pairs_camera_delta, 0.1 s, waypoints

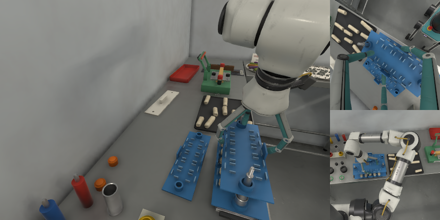R 214 70 450, 13 61 79, -28 78 -56, 98, tips 0 -44 199, 56 28 200, -54 26 200. Base. Camera 414, -2 -86 -52

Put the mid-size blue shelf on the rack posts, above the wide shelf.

position x=+0 y=+6 z=+3 rotation rx=+0.0 ry=+0.2 rz=-0.4 grip=-15 thumb thumb_x=+0 thumb_y=+0 thumb_z=+0 index index_x=-15 index_y=-4 index_z=+0 middle middle_x=+15 middle_y=-4 middle_z=+0 | base forward=+0 left=+0 turn_left=+0.0
